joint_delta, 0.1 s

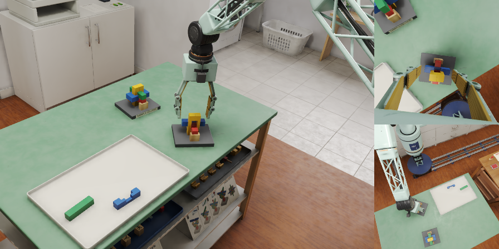R joints 15 55 80 0 45 -153, 923 -236 115, 1 0 -100, -67 -74 0, 107. Torso joints 164. Camera 215 751 890, 49 -66 -57, -76 -64 9

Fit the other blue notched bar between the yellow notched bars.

R480472524500504496500
